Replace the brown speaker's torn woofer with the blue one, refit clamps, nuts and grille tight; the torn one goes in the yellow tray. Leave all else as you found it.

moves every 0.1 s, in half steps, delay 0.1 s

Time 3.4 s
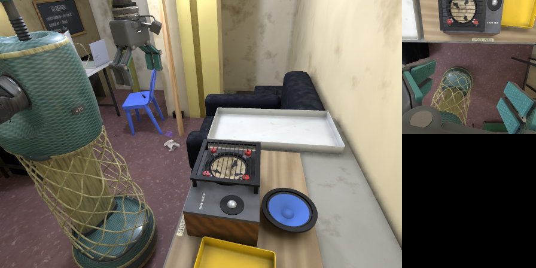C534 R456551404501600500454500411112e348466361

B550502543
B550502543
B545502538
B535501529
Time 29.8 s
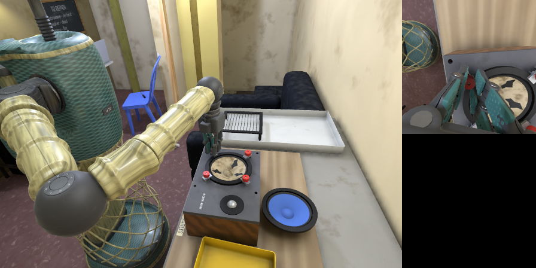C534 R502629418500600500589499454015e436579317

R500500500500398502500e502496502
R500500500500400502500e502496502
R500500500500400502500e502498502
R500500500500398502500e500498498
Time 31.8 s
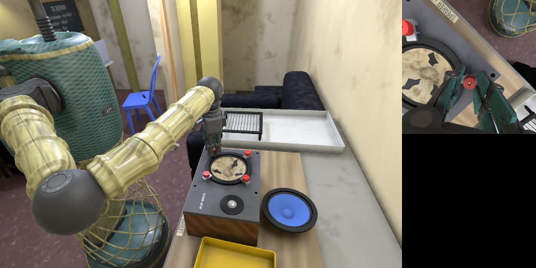C534 R502629418500600500486500599027e436578317

R500500502500600500500e502502502
R500498500500602500500e498502498
R500498500500600500500e498502498
R500500502500600500500e500502500
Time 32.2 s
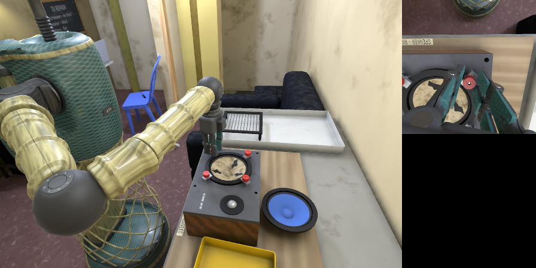C534 R502629418500600500557500582027e436578317

R500500502500602500500e500502500
R500500500498602500500e502502502
R500500500498600500500e502504502
R500500502500600500500e500504500
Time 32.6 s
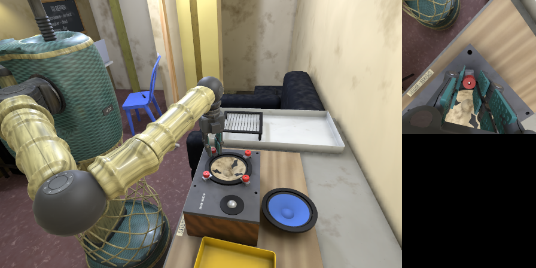C534 R502629418500600500598500521027e436579317

R500500502500602500500e502502502
R500500500500602500500e500500500
R500500500500600500500e498500498
R498500502500600500500e498502498
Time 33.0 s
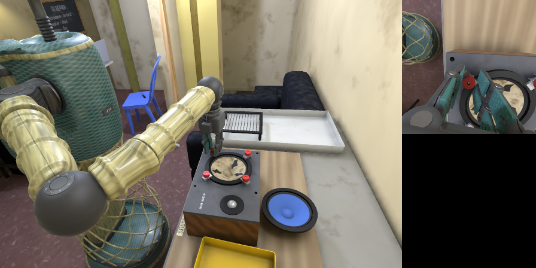C534 R502629418500600500585500447027e436579317

R500498502500600500500e498504498
R500500500498602500500e502502502
R500500500498600500500e502502502
R500500502500600500500e500504500
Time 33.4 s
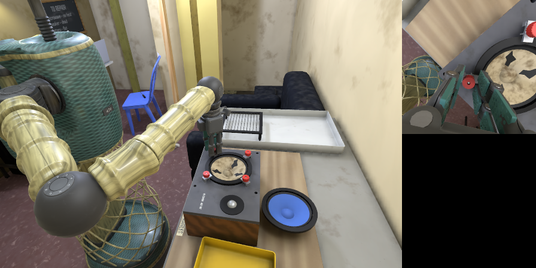C534 R502629418500600500526500404027e436580317

R500500502500600500500e500504500
R500500500500602500500e498502498
R500498500500602500500e498502498
R500500500498602500500e500504500
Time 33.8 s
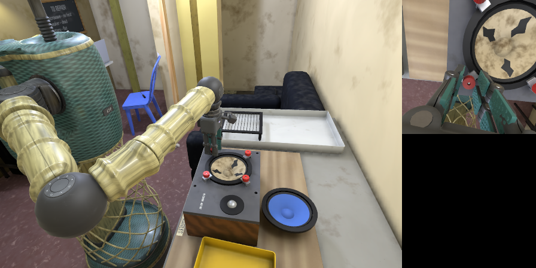C534 R502629418500600500445500416027e436580317

R500500502498598500500e502504502
R500500502500566500500
R500500500500528500500
R500498500
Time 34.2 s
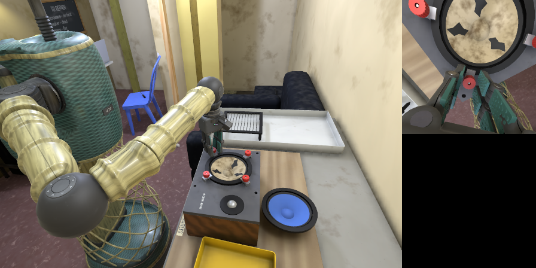C534 R502629418500600500412500452027e436581318

hold
hold
hold
R500500500500500500473
hold
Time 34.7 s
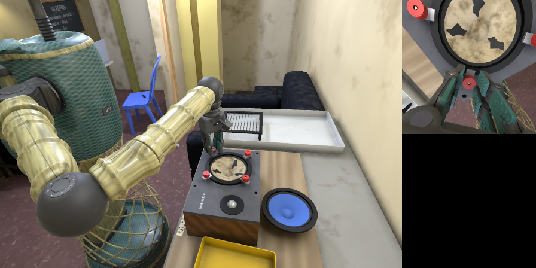C534 R502629418500600500412500453026e436580318

hold
hold
hold
hold
R500498500500484500500
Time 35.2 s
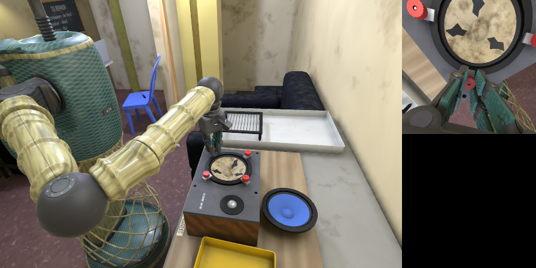C534 R502629418500600500412500453016e436581318

R500498500500444500500e500500500
R500498500500412500500e500502500
R500498500500402500500e500500500
R500498500502400500500e496498496
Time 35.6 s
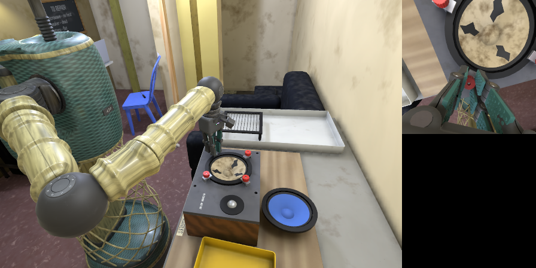C534 R502629418500600500435500424015e436581318

R500498500502398500500e496496496
R500498500500398500500e500496500
R500498500500400500500e500496500
R500498500500400500500e500496500
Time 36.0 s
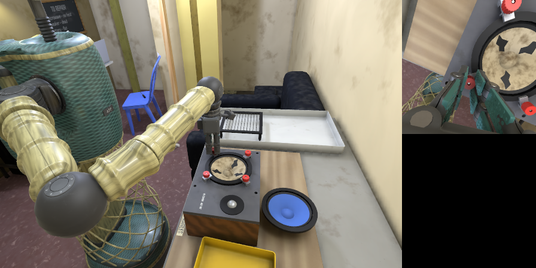C534 R502629418500600500513500401015e436580317

R500498500500398500500e500498500
R500498500500400500500e500498500
R500498500500400500500e500496500
R500498500500400502500e502496502
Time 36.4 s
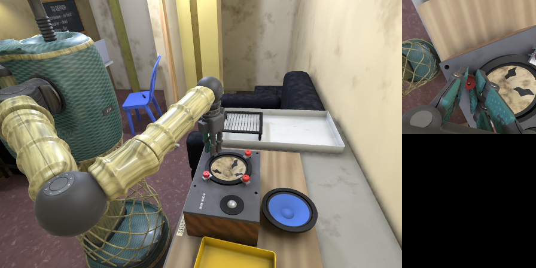C534 R502629418501600500578500437015e436579317

R500498500500400502500e502498502
R500498500500398502500e502498502
R500498500500400500500e502496502
R500498500500400500500e502496502
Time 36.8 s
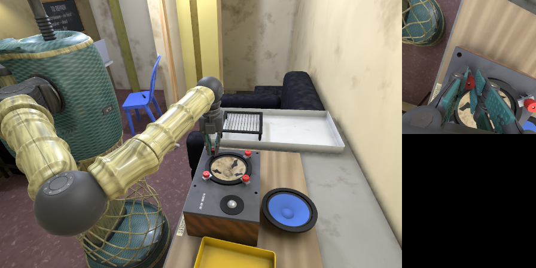C534 R502629418500600500600500498015e436579317

R500498500500398502500e502498502
R500498500500398502500e500496498
R500498500500398500500e502496502
R500498500500400500500e500498500
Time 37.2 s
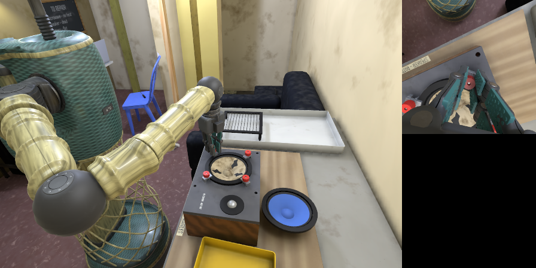C534 R502629418500600500574500567015e436578317

R500498500500398500500e498496498
R500498500500398500500e500498500
R500498500500400500500e500498500
R500498500500400500500e500498500
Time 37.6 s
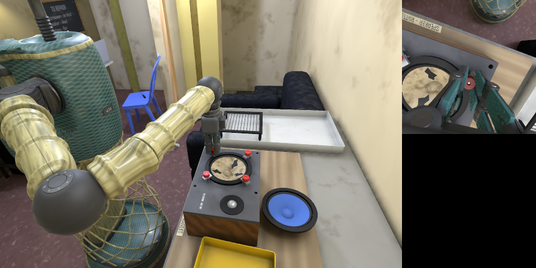C534 R502629418500600500498500600015e436578317

R500498500500400500500e498498498
R500498500500402502500e502498502
R500498500500436502500
hold
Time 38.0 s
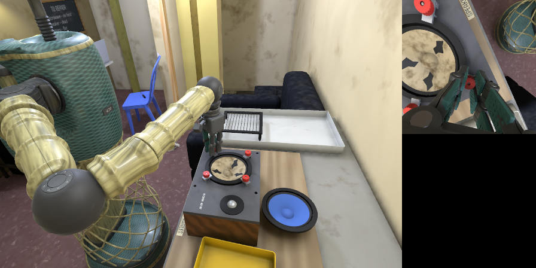C534 R502629418500600500438500579015e436578317

hold
hold
R500498500500516500511
R500498500500536500500e500502500
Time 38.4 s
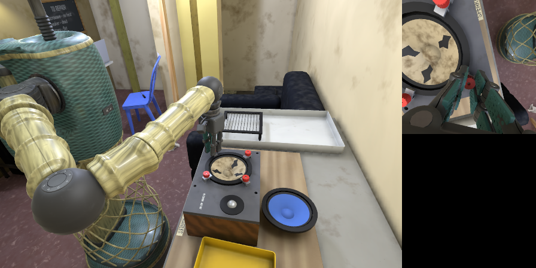C534 R502629418500600500431500572015e436578317

R500498500500564500500
R500500502500588502500e502504502
R500500502500598500500e500506500
R500502502500602500500e500506500
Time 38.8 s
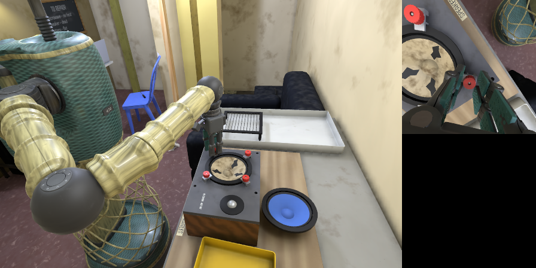C534 R502629418500600500468500595027e436577317

R498500500500602500500e498504498
R500498500500600500500e498500498
R500500502500602500500e500500500
R500500502498602500500e502500502
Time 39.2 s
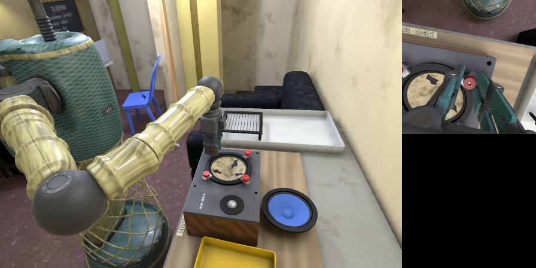C534 R502629418500600500541500591027e435578317

R500500500498602500500e502504502
R500500500500602500500
R500500500500600500500e500502500
R500498502500600500500e500504500
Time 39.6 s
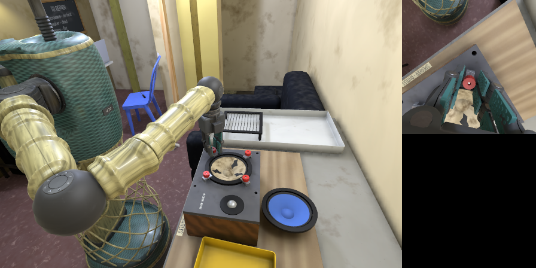C534 R502629418500600500593500537027e436578317

R500500502500602500500e500502500
R500498500498602500500e502502502
R500498500498602500500e502504502
R500500502500600500500e500502500
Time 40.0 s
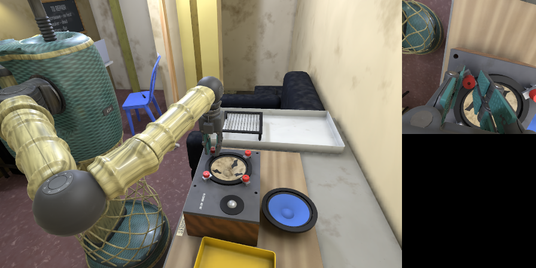C534 R502629418500600500593500463027e436579317

R500502502500600500500e500502500
R500500500500600500500e498502498
R500500500500602500500e498502498
R500500502500600500500e498504498
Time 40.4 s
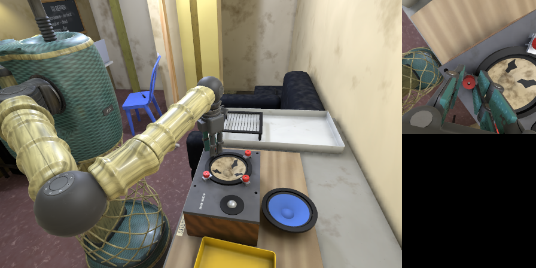C534 R502629418500600500543500410027e436579317

R500500502498602500500e502506502
R500500502498602500500
R500500500500602500500e498502498
R500498500500598500500e498504498
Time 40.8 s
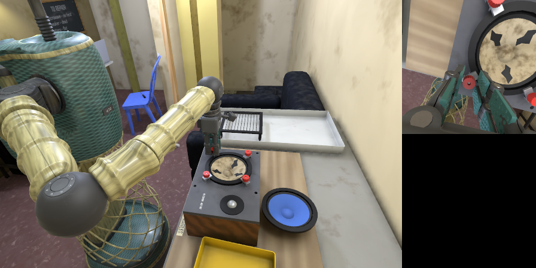C534 R502629418500600500469500405027e436580318

R498500500500566500500
R500498502500528500500
R500500502
hold
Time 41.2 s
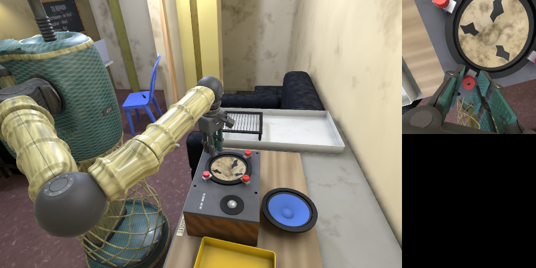C534 R502629418500600500428500431027e436580317

R500500500500500500473
hold
hold
hold
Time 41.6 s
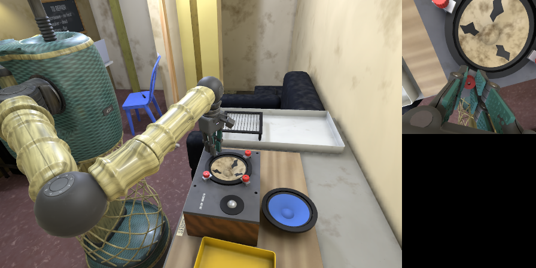C534 R502629418500600500428500431016e436580317

R500500500500498500500
R500500500500484500500e498504498
R500498500500466500500
R500498500500440500500e500498500
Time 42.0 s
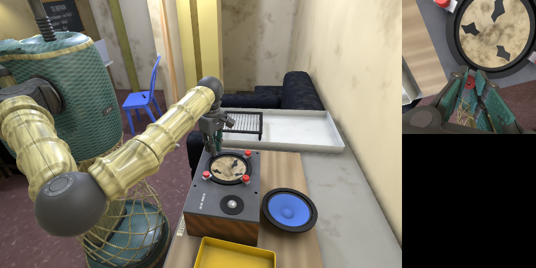C534 R502629418500600500434500425015e436580317

R500498500500414500500e500500500
R500498500500400500500e500500500
R500498500500398500500e500498500
R500498500500400500500e500498500
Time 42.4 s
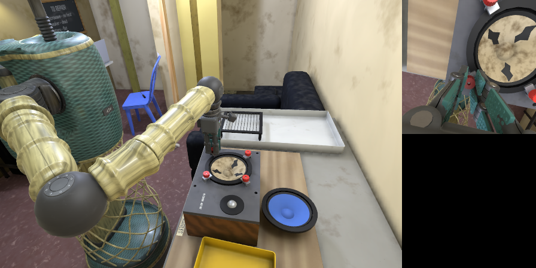C534 R502629418500600500482500402015e436580317

R500498500500400500500e502496502
R500498500500400500500e502496502
R500496500500398500500e500496500
R500496500500398500500e500496500
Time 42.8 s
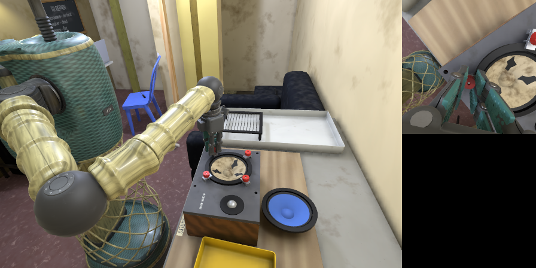C534 R502629418500600500554500416015e436579317

R500496500500398502500e502496502
R500496500500398502500e502498502
R500496500500400502500e502496502
R500496500500400500500e502496502
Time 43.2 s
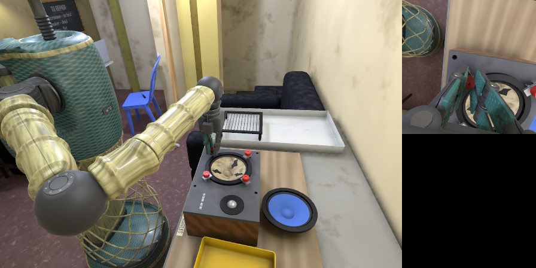C534 R502629418500600500597500476015e436579317

R500496500500400502500e500494498
R500496500500398502500e500496500
R500496500500398500500e498498498
R500494500500400500500e500498500
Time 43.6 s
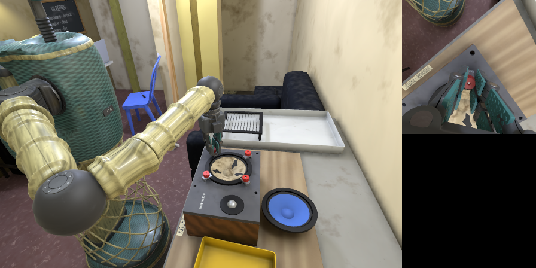C534 R502629418500600500587500549015e436579317

R500494500500400500500
R500494500500400500500e500496500
R500494500500398500500
R500494500500398502500e502498502
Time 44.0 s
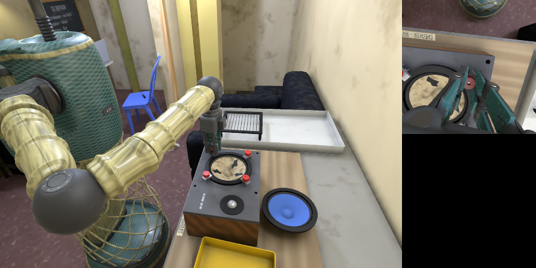C534 R502629418500600500530500595015e436578317

R500494500500398502500e502502502
R500500502500400500500
R500502502500400500500e498498496
R500498500500424500500
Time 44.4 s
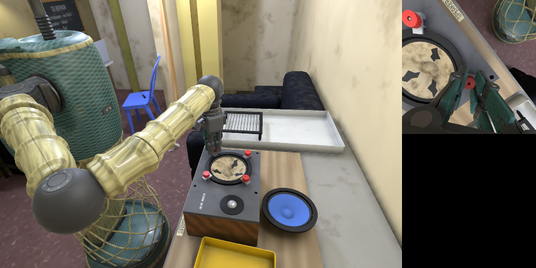C534 R502628418500600500457500590015e436577317

R498500500500466500500
hold
hold
R500496500
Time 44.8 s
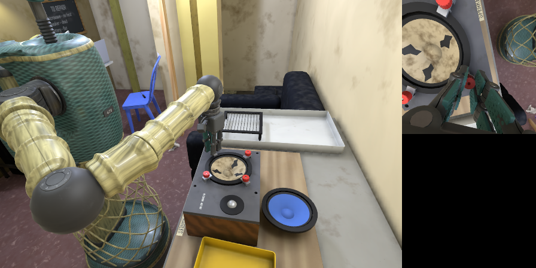C534 R502628418501600500429500570015e436577317

R500478496500508502500
R499460486500524500500
R493464453500558500500e468486472
R488480423500592500500e445494454
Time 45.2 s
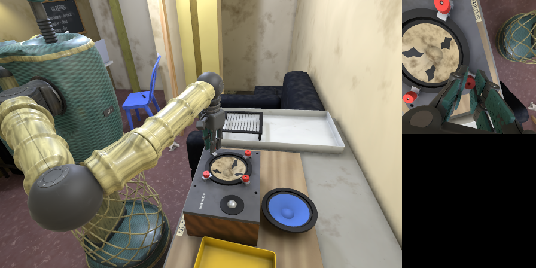C534 R502623416500600500439500579015e433573315

R487494405500608500500e434500447
R487498405500610500500e432500449
R489498409500608500500e433498455
R487502409498610502500e435498459
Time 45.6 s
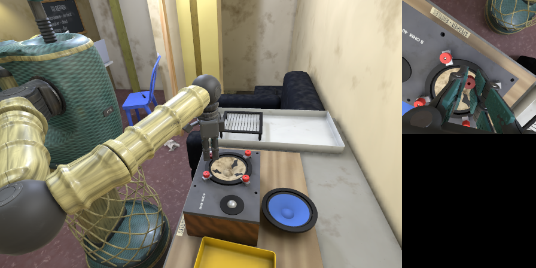C534 R499621396500600501513499599015e418573304

R487500407498610502500e435500461
R489500407498610500500e436496465
R489502407498610500500e432496465
R486510411498608500500e436504469
